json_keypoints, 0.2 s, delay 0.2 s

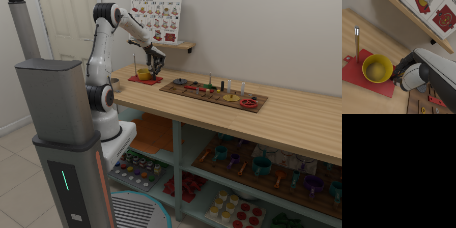R 750 -8 931, -6 3 -100, 93 -35 -6, 11, tips 22 50 176, 34 81 178, 9 82 178, -15 61 79, -31 59 72. Base. Camera -795 -582 1495, 84 25 -48, 27 -96 -3
{"arm": {"points": [756.5, -10.8, 1050.8, 735.3, -2.0, 932.0, 764.2, -13.0, 930.0], "thumb": [21.9, 49.5, 176.4], "index": [34.2, 81.4, 178.5], "middle": [8.8, 82.3, 177.9], "ring": [-14.7, 60.8, 79.3], "little": [-31.3, 59.4, 72.0]}, "base": [0.0, 0.0, 0.000]}

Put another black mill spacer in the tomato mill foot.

{"arm": {"points": [756.6, -10.8, 1050.9, 730.0, 0.1, 932.4, 769.8, -15.1, 929.8], "thumb": [21.8, 44.8, 176.4], "index": [34.2, 89.4, 178.5], "middle": [8.8, 88.3, 177.9], "ring": [-14.6, 58.2, 90.1], "little": [-30.2, 55.9, 80.7]}}
